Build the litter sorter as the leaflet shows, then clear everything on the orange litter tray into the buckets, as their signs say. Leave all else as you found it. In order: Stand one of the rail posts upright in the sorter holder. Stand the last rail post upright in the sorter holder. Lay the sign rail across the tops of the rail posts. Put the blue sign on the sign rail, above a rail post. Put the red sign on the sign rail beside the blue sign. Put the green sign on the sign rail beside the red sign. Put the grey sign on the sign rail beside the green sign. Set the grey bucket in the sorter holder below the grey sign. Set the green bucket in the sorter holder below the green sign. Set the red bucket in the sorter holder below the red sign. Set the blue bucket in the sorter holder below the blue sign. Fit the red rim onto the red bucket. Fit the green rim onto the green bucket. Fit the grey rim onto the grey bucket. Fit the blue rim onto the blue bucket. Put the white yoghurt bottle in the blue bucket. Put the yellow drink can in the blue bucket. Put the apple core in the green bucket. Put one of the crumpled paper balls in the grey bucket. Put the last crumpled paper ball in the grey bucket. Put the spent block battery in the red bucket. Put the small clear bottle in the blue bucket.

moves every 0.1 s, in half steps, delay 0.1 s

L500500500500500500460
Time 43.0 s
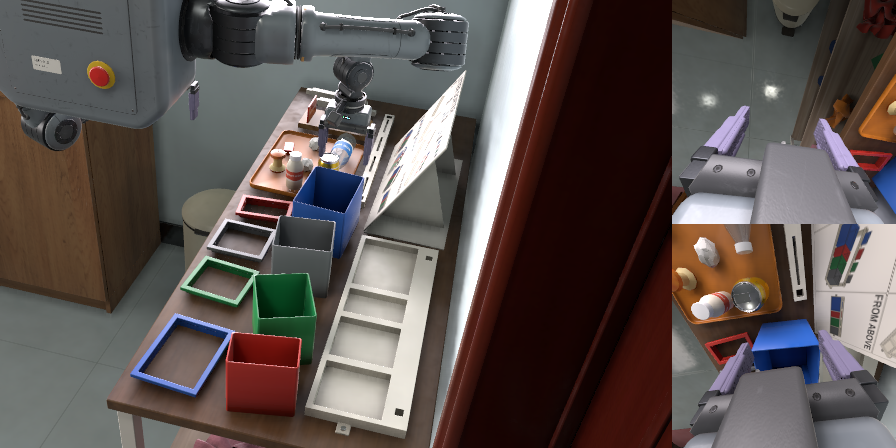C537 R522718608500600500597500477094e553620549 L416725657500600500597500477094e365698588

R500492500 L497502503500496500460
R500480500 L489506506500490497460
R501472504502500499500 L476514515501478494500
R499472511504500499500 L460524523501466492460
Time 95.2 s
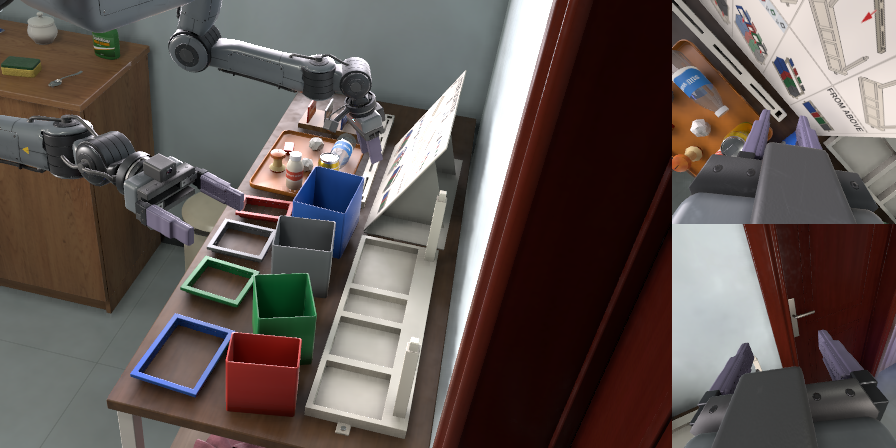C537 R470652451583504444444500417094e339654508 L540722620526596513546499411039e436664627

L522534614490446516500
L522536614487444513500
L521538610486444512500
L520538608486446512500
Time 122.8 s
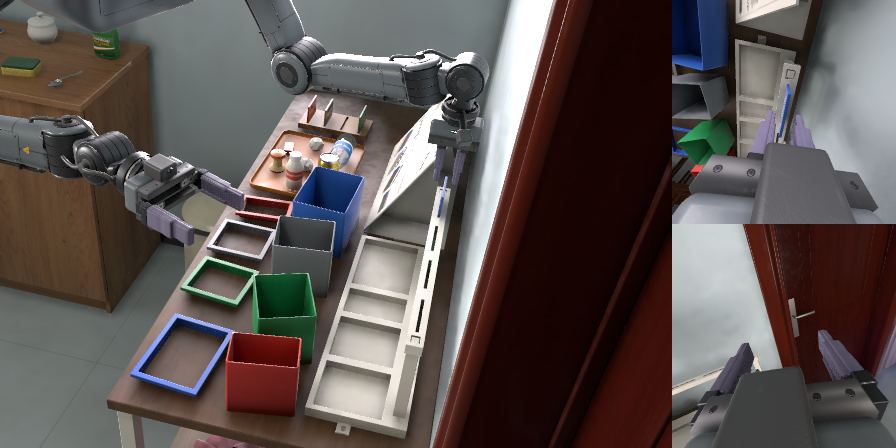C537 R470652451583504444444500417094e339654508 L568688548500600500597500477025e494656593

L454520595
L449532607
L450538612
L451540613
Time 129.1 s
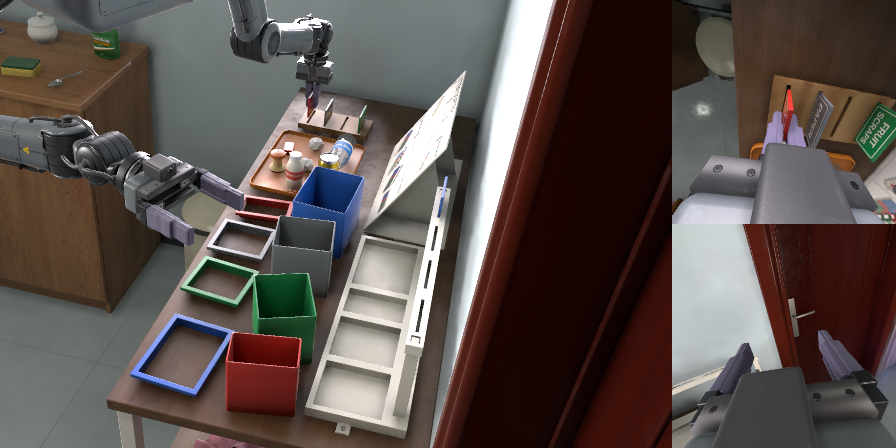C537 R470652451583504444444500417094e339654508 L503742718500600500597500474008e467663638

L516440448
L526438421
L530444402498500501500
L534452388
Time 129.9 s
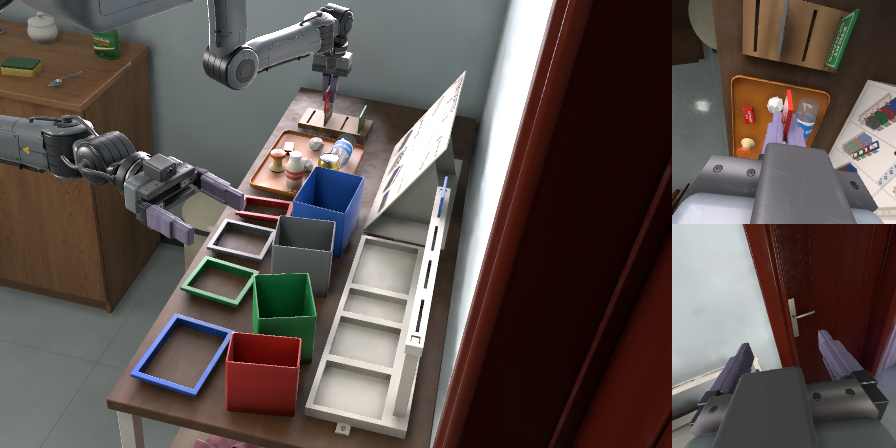C537 R470652451583504444444500417094e339654509 L515720682500600501597500474008e455668614

L538474380e464498473
L537474381499500498500
L535474383
L534474381499500496500
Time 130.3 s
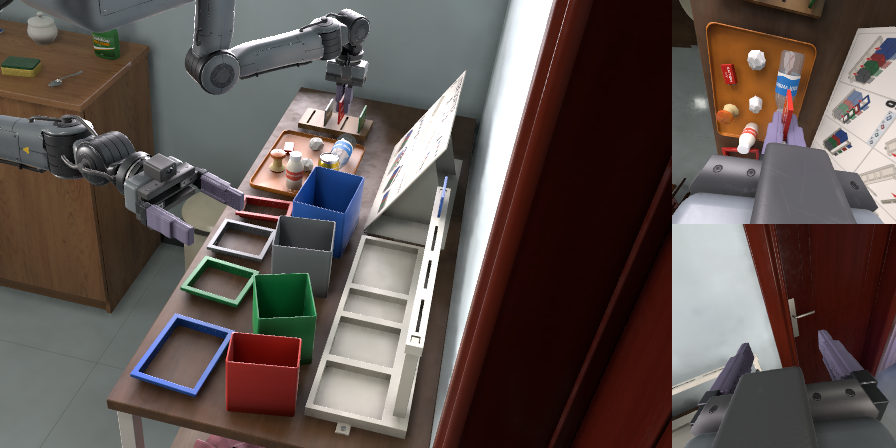C537 R470652451583504444444500417094e339654509 L523714656500600501597500474008e446668608

L534474381498500494500
L535474380498498494500
L535474380499498493500
L534474381499500493500
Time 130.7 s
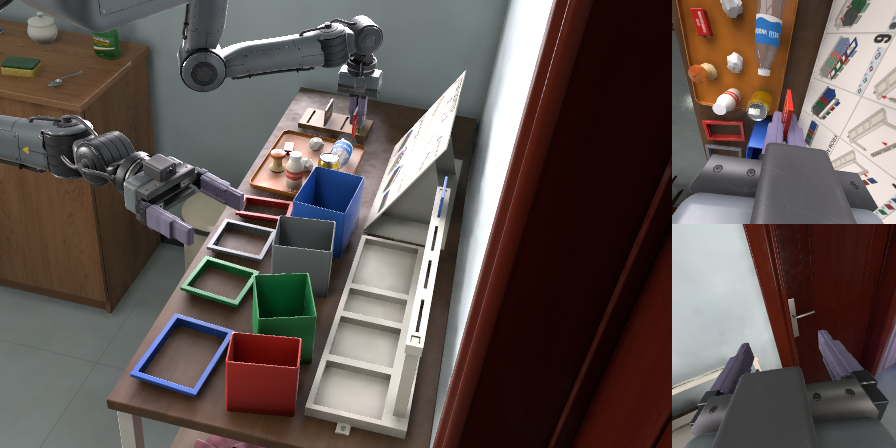C537 R470652451583504444444500417094e339654508 L531708630504600500597496475008e441667610

L532474379498500491500
L531474378497498490500
L530474379498498488500
L530474379498498488500
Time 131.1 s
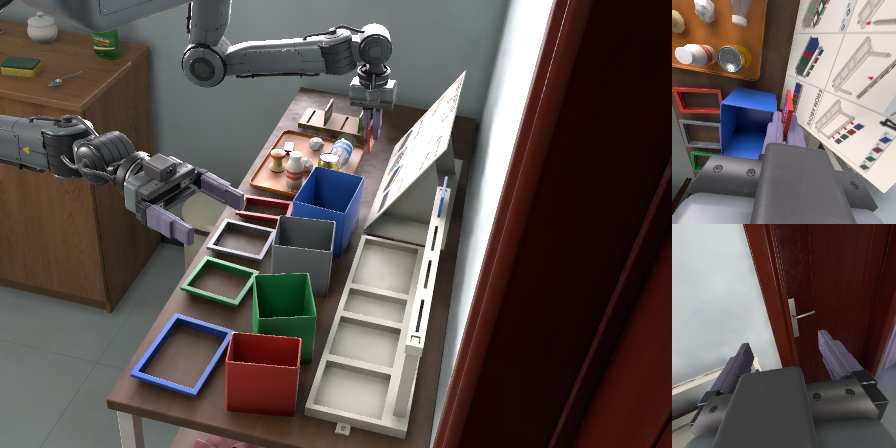C537 R470652451583504444444500417094e339654508 L538702603511599500596490476008e445667616

L531474381498498488500
L531474378498500488500
L531472378498500488500
L532470379498498488500
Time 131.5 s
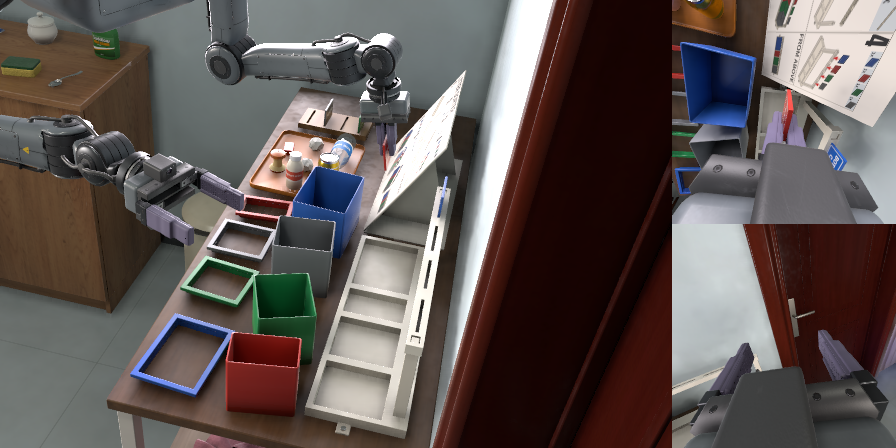C537 R470652451583504444444500417094e339654508 L544696577519598500595481477008e459667621

L532468379500498487500
L532464382500500487500
L533462384498500488500
L534458388498498488500
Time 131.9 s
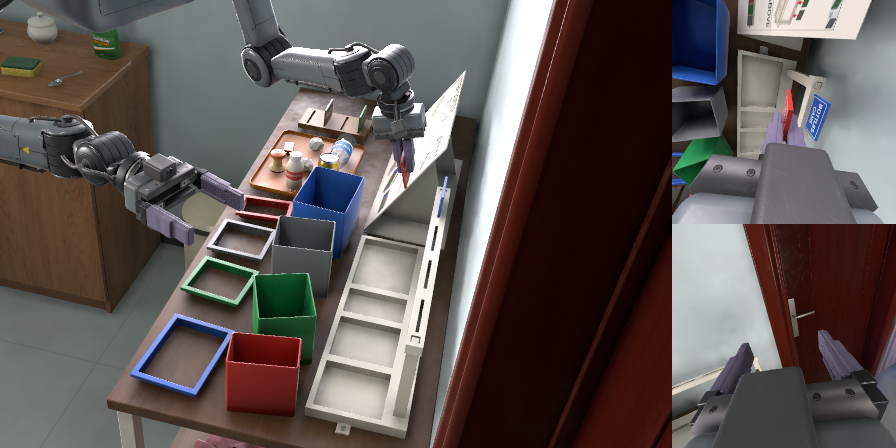C537 R470652451583504444444500417094e339654509 L551688551529596500593472478008e479664615

L535456392500498490500
L532478411501500492500
L525508427499500493500
L517544452498500494500
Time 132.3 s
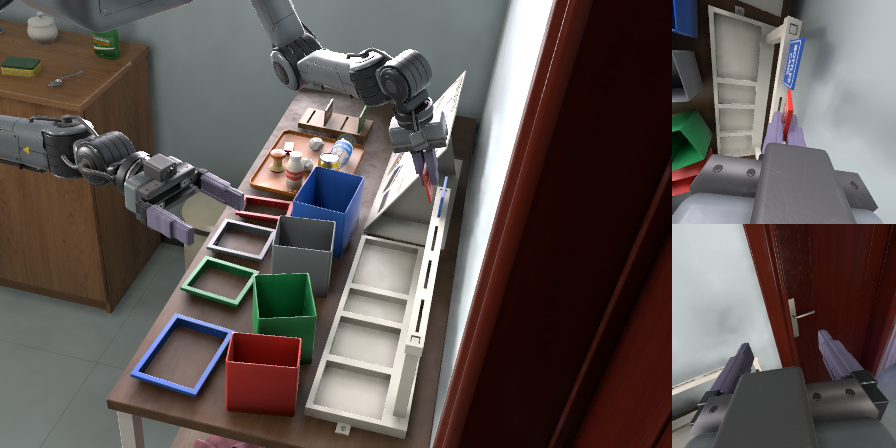C537 R470652451583504444444500417094e339654509 L559680528535594500591465479008e494658601

L511568470
L504566486
L502550496
L500534500
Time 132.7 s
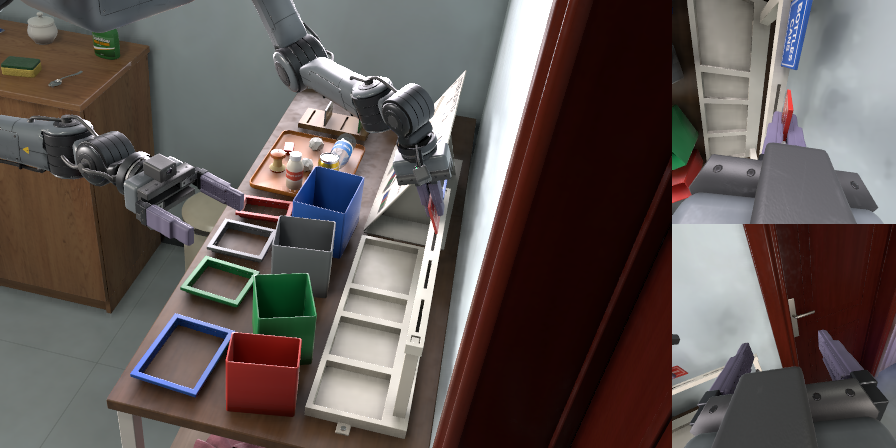C537 R470652451583504444444500417094e339654508 L561692520538593500591463479008e494657596

L500520500
L500510500
L501504502502500499500
hold
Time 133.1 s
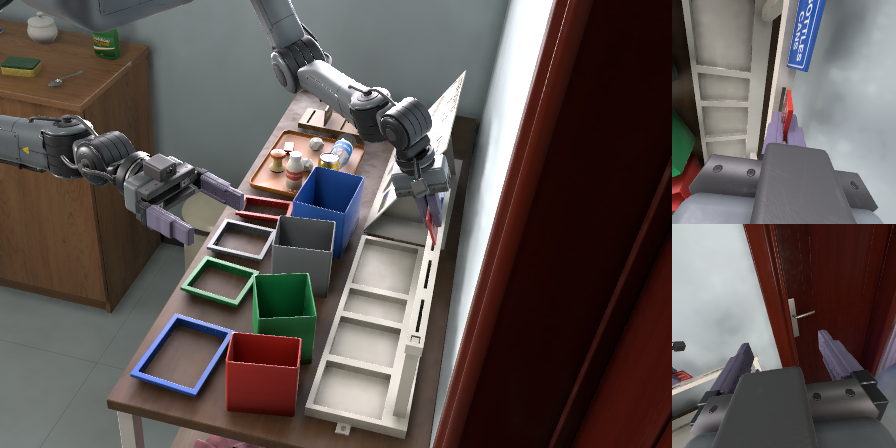C537 R470652451583504444444500417094e339654508 L561697520538593499590463479008e493657596

hold
L500500500
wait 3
L500506500
L500512500
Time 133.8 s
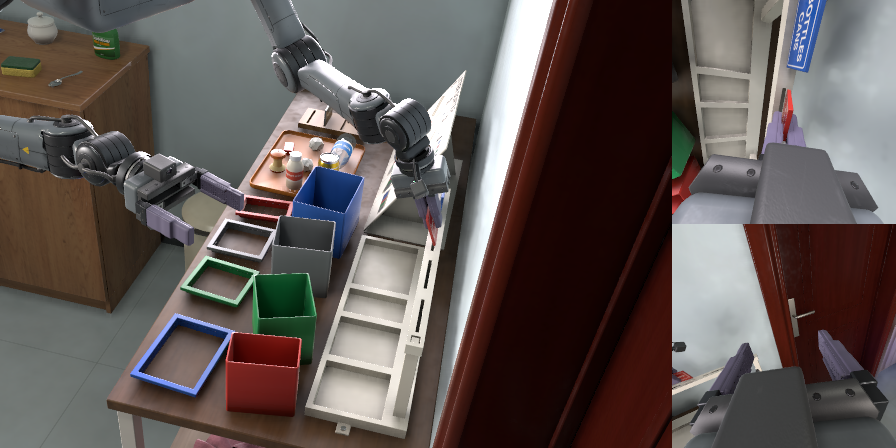C537 R470652451583504444444500417094e339654508 L561697520538592500590463479008e494657596

L500512500
L500510500501500502500
L500506500503500510500
L500504500504498520500
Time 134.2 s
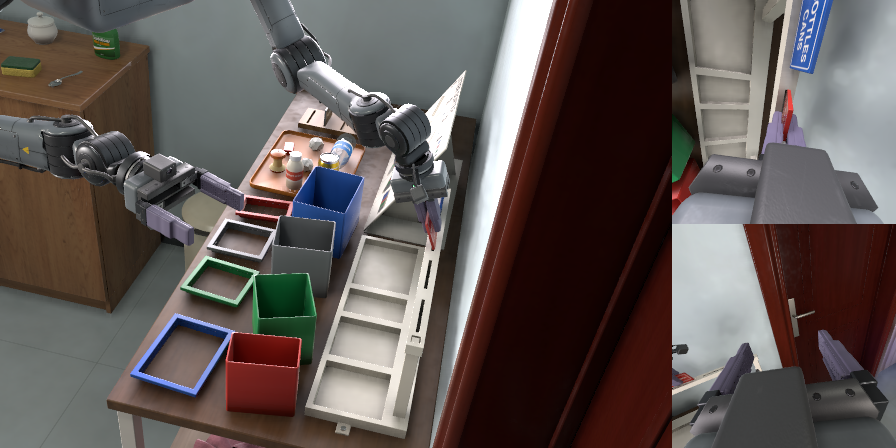C537 R470652451583504444444500417094e339654508 L561700520537593501591464478008e493657596

L503502497506498529500
L506500495510500534500
L506500492509500536500
L505502491505500535500
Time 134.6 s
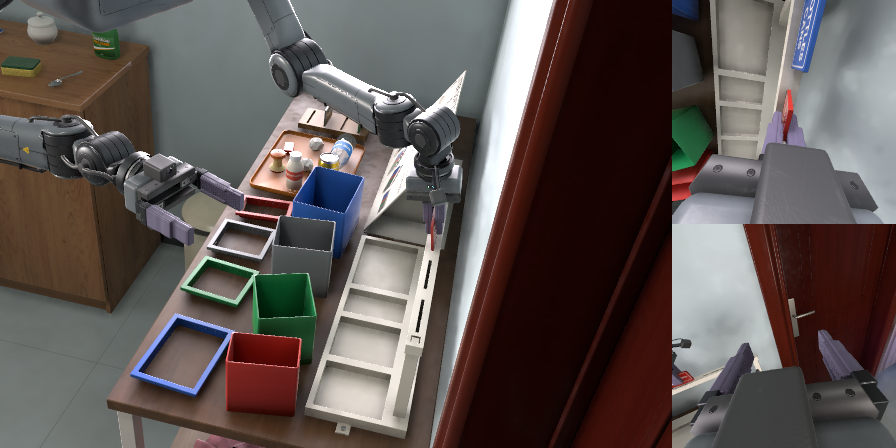C537 R470652451583504444444500417094e339654508 L562700519515599506597487478008e493654585

L503506495494502524500
L501510502483500511500
L499516508487500503500
L502518506
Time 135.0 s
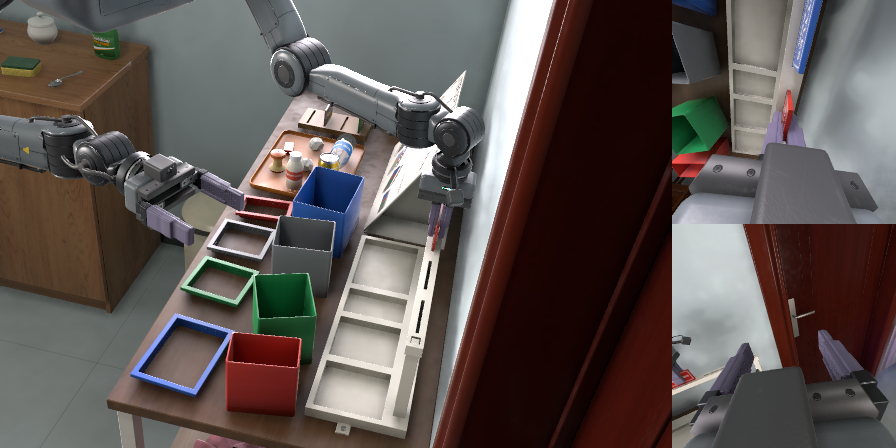C537 R470652451583504444444500417094e339654508 L563702519499600500597501477008e494650576

L503512500
hold
hold
hold
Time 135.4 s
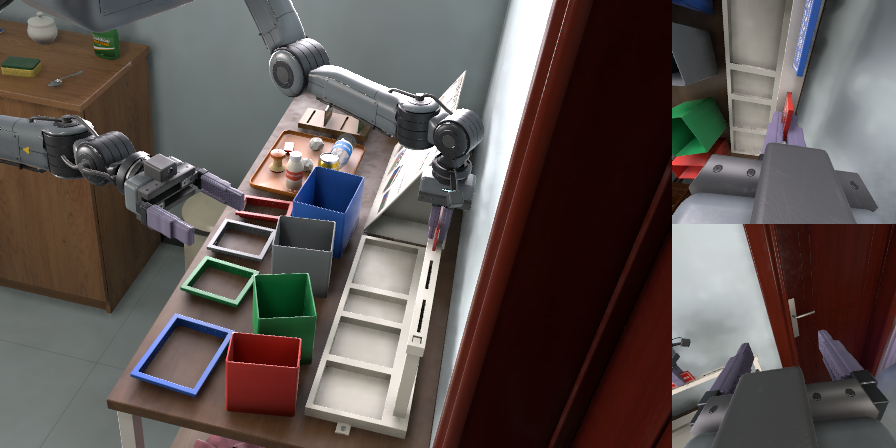C537 R470652451583504444444500417094e339654508 L563703519500600499597500477008e494650577

hold
L498506501500500500517
hold
hold
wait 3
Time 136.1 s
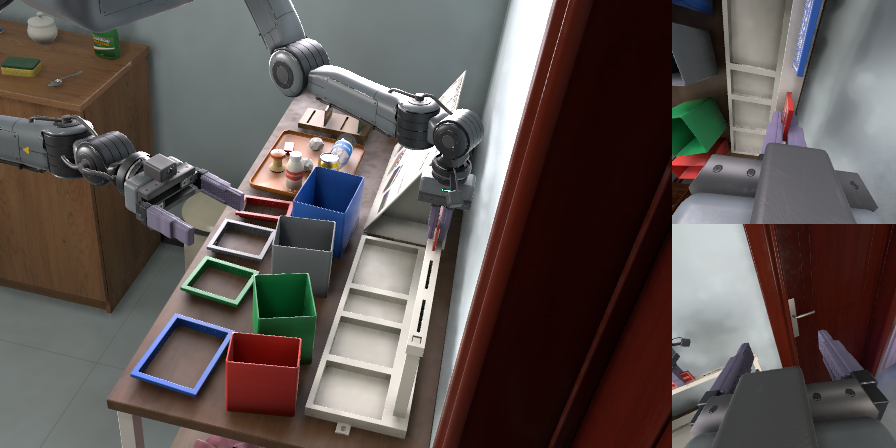C537 R470652451583504444444500417094e339654508 L563704519500600500597500477016e494650577

L502496499
L500484500
L500468500
L501446502
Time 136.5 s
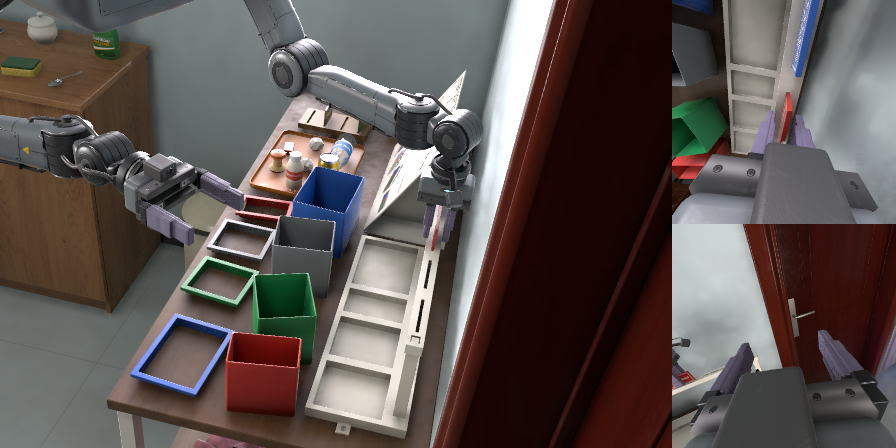C537 R470652451583504444444500417094e339654508 L563703519500600499597500477025e494651577

L501428502
L493434511
L483456527
L469488554e466534531
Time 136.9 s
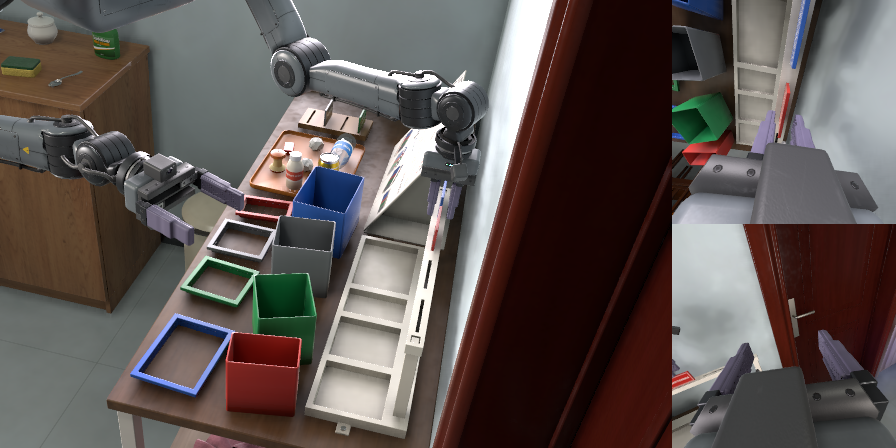C537 R470652451583504444444500417094e339654508 L563689520500600499597500477025e494650578

L455516577e444548549
L445538593
L441548598
L447552602
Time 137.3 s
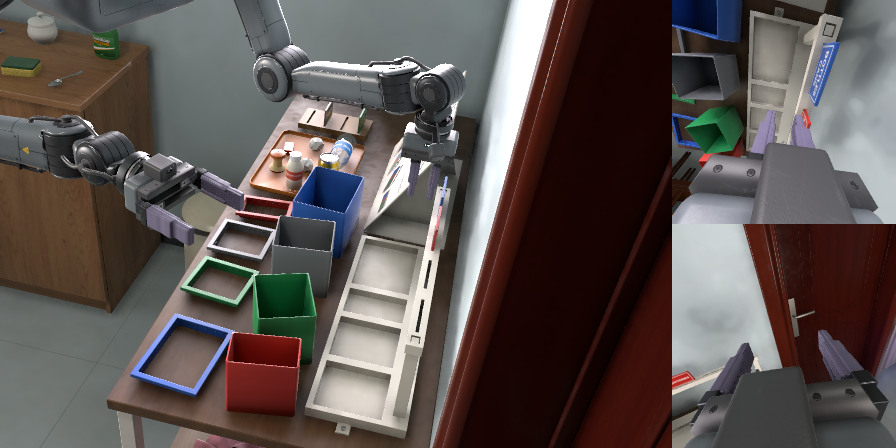C537 R470652451583504444444500417094e339654508 L553691535500600499597500477025e483660588

L450552606
L457548611
L465542615501502502503
L475534617
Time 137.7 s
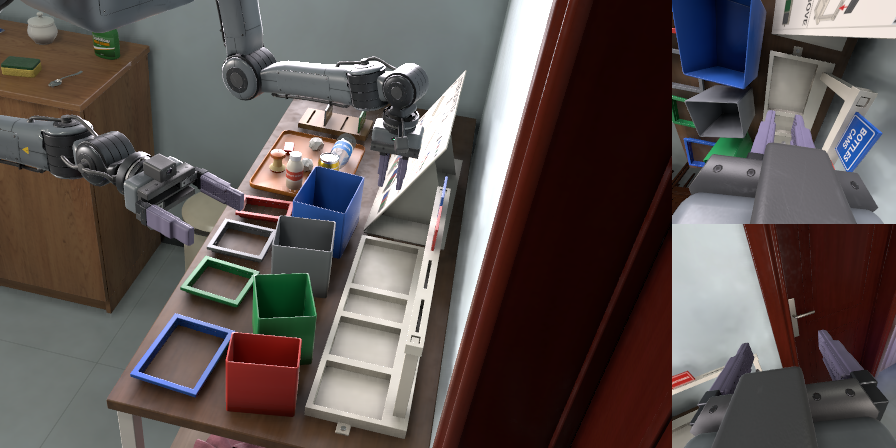C537 R470652451583504444444500417094e339654508 L542702559500600499597500477025e466667604

L480530620
L486526624
L491524624
L497518625
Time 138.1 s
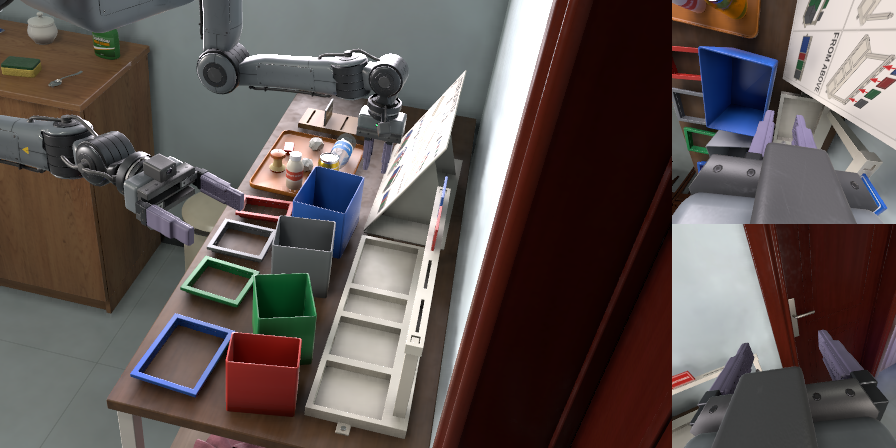C537 R470652451583504444444500417094e339654508 L538709586499600499597500476028e452668611

L500516625e483498488
L504514627
L505514625
L505514625502502499500
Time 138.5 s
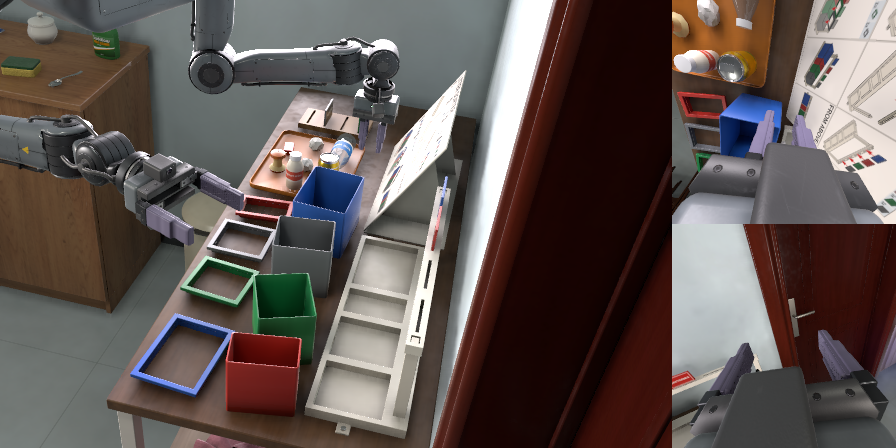C537 R470652451583504444444500417094e339654508 L537713614499600499597500476028e448668609

L507514624
L507516624
L507516624
L505518625
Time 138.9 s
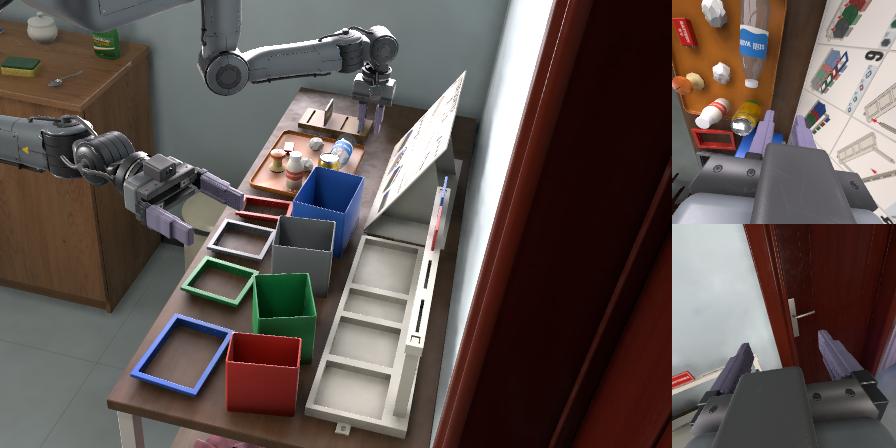C537 R470652451583504444444500417094e339654508 L538716642500600499597500475028e454668609

L507520627
L507522624
L507524624
L507526624500502500500
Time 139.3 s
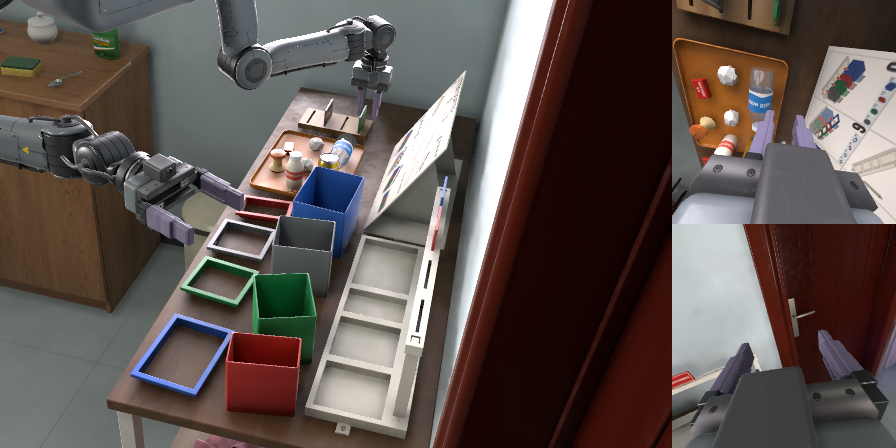C537 R470652451583504444444500417094e339654508 L539721670500600499597500475028e465667617

L506526623
L505528613
L505528597
L505524571
